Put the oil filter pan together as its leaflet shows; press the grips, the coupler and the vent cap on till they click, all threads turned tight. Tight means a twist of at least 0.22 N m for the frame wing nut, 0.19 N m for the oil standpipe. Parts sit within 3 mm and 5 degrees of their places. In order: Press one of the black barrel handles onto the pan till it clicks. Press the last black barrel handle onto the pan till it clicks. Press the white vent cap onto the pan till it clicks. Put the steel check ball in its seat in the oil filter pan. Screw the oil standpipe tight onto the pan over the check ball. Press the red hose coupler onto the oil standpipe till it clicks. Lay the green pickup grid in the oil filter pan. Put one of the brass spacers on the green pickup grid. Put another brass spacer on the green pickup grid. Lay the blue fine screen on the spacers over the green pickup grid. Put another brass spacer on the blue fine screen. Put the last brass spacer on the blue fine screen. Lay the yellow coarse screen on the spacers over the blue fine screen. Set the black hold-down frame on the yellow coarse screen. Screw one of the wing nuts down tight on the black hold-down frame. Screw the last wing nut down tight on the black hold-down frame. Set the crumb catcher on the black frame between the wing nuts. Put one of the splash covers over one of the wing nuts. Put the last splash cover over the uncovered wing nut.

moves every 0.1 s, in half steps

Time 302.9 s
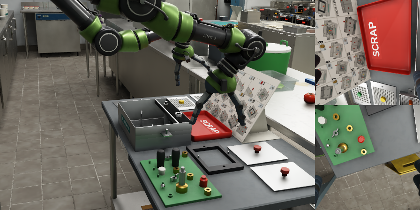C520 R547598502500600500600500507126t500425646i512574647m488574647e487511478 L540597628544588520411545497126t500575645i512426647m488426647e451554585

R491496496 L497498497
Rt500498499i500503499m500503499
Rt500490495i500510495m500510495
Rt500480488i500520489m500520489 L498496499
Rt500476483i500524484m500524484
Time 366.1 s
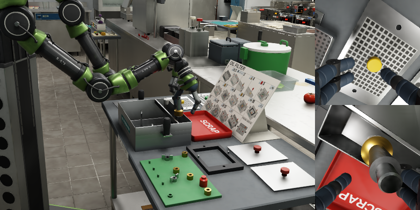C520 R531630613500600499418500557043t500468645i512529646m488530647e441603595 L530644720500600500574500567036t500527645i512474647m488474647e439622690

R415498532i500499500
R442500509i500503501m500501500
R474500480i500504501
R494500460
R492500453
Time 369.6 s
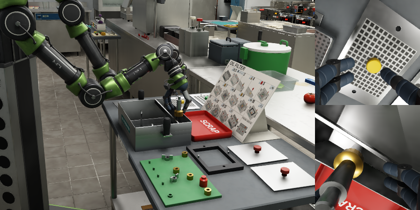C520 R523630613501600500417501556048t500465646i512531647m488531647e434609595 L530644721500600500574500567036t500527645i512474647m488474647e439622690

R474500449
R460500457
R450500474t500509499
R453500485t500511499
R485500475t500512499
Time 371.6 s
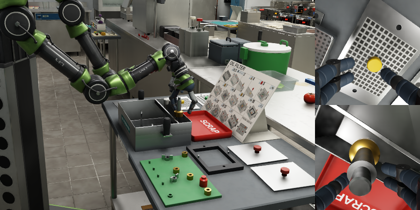C520 R529631614500600499418500557044t500468646i512528646m488530646e438605596 L530644720500600500574500567036t500527645i512474647m488474647e439622690

R440500507
R474500480i500503501
R494500460
R491500451t500501499
R474500449
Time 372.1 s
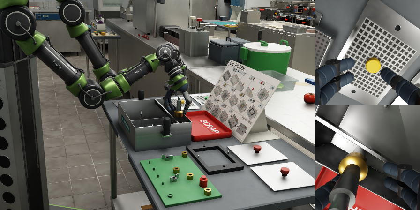C520 R523631611501600499417501556051t500462646i512531647m488531646e433610594 L530644721500600500574500567036t500527645i512474647m488474647e439622690

R460500457t500506499
R450500474t500509499
R453500485501502502500t500511499
R485500475t500512499
R523500455t500511498
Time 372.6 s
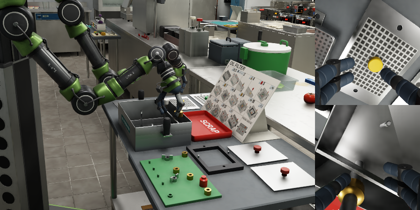C520 R515631605500600500418500557046t500468645i512531647m488531646e428614590 L530644720500600500574500567036t500527645i512474647m488474647e439622690

R554498436t500507499
R562500438t500498500
R541500475t500495501
R517498516
R510496547
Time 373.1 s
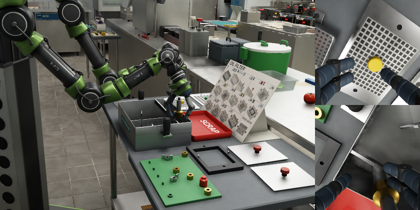C520 R524631597499600499418499557047t500469645i512531647m488535647e434610587 L530644720500600500574500567036t500527645i512474647m488474647e439622690

R521498558m500495500
R527498549m500494500
Rm500489499
R508498508m500487499
Ri500495499m500487498
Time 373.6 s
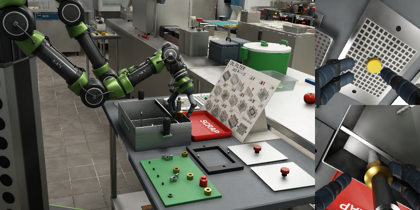C520 R528631605499600499417499556051t500468645i512537647m488536647e437607591 L530644721500600500574500567036t500527645i512474647m488474647e439622690

Ri500493499m500487498
R502496501i500492498
R515496517i500491498m500486497
R527496532i500490498m500485497
R546494533i500489498m500486497
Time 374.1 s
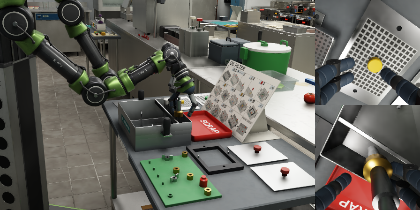C520 R529631607499600500418500557048t500468645i512538647m488528646e438606592 L530644720500600500574500567036t500527645i512474647m488474647e439622690

R548496525i500485498m500494499
R515496525i500484498m500506501
R466498529i500484498m500509502
R425498536
R414496527i500503501
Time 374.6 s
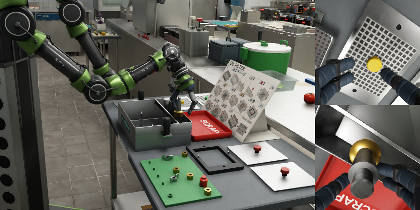C520 R529631614500600500418500557040t500468645i512523645m488529646e438605595 L530644720500600500574500567036t500527645i512474647m488474647e439622690

R448496485i500508501
R491496440i500508501m500501500
R514498434
R507500449
hold
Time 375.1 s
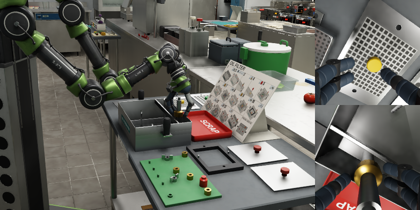C520 R525631607500600500418500557045t500468645i512530646m488531646e435609592 L530644720500600500574500567036t500527645i512474647m488474647e439622690

hold
hold
hold
hold
hold
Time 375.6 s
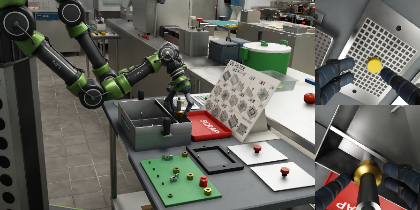C520 R525631607500600500418500557045t500468645i512530646m488531646e435609592 L530644720500600500574500567036t500527645i512474647m488474647e439622690

R499498498
hold
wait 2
R498500499
hold
R497500497t500505500i500496500m500495500
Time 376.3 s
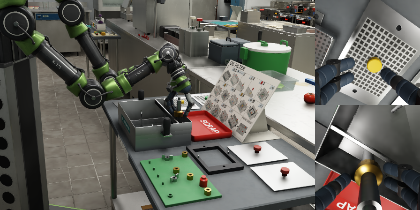C520 R525631607500600500418500557045t500468645i512530646m488531646e435609592 L530644720500600500574500567036t500527645i512474647m488474647e439622690

R497500497
R497502497t500505500i500496500m500495500
R497502497t500505500i500496500m500495500
Rt500505500i500496500m500495500
Rt500505500i500501500m500495500
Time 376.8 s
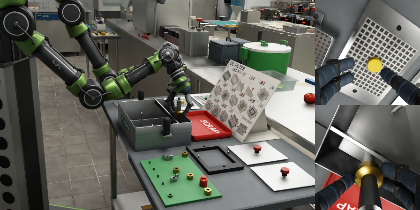C520 R525631607500600500418500557033t500475646i512526646m488524647e435609592 L530644720500600500574500567036t500527645i512474647m488474647e439622690

R498500499501508498500t500505498i500497499m500496499
R498500499501522498500t500516494i500487497m500488496
R497500497500534500500t500526488i500478493m500479492
R497498497500540500500t500521492i500483495m500483494
R496496499500536500500t500523490i500481494m500481493
